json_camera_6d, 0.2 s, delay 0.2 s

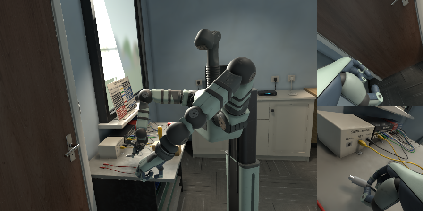R -176 343 1549, -39 90 18, 2 -19 98, 0, tips 14 30 90, 16 45 92, 6 37 56, -8 35 49. L -27 249 782, 7 91 41, 99 -10 5, 13, tips 14 -21 91, 14 -58 92, 6 -37 62, -8 -34 56. Base. Camera 739, -8 -96 -25
{"right": {"position": [-0.176, 0.343, 1.549], "rotation": [-0.921, -0.386, -0.053, 0.023, -0.190, 0.982], "gripper": 0.000, "thumb": [0.014, 0.030, 0.090], "index": [0.016, 0.045, 0.092], "middle": [0.006, 0.037, 0.056], "ring": [-0.008, 0.035, 0.049]}, "left": {"position": [-0.027, 0.249, 0.782], "rotation": [-0.084, -0.407, 0.910, 0.994, -0.100, 0.047], "gripper": 0.013, "thumb": [0.014, -0.021, 0.091], "index": [0.014, -0.058, 0.092], "middle": [0.006, -0.037, 0.062], "ring": [-0.008, -0.034, 0.056]}, "base": [0.000, 0.000, 0.000]}

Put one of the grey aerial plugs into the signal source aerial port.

{"right": {"position": [-0.176, 0.344, 1.550], "rotation": [-0.921, -0.386, -0.053, 0.023, -0.189, 0.982], "gripper": 0.000, "thumb": [0.015, 0.034, 0.089], "index": [0.017, 0.041, 0.090], "middle": [0.006, 0.037, 0.056], "ring": [-0.008, 0.035, 0.049]}, "left": {"position": [-0.027, 0.248, 0.783], "rotation": [-0.084, -0.405, 0.910, 0.994, -0.099, 0.048], "gripper": 0.014, "thumb": [0.014, -0.021, 0.091], "index": [0.014, -0.058, 0.092], "middle": [0.006, -0.036, 0.062], "ring": [-0.009, -0.034, 0.056]}, "base": [0.000, 0.000, 0.000]}
